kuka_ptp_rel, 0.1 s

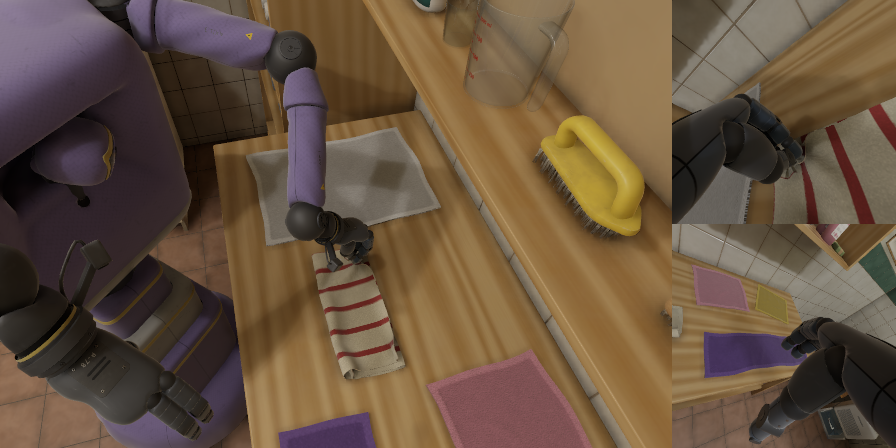R joints 97 41 -81 110 -118 86 -113, 527 -167 335, 0 0 -100, 100 0 0, 83, tips 17 -11 104, 26 92 107, 7 92 107. L joints 84 28 -120 83 53 -81 137, 532 273 36, 1 2 -100, -42 -91 -2, 0, tips 17 -35 103, 26 -37 105, 7 -37 105. Torso joints 407. Camera 760 -191 821, -31 52 -80, 86 51 0

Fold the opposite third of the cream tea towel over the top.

L: PTP_REL {A1 -0.14, A2 -0.04, A3 0.00, A4 -0.16, A5 -0.08, A6 0.10, A7 -0.01}
L: SET_thumb({thumb_x -2.0, thumb_y 14.0, thumb_z 7.5})
L: SET_index({index_x 0.0, index_y -13.9, index_z 7.3})
L: SET_middle({middle_x 0.0, middle_y -11.6, middle_z 4.1})
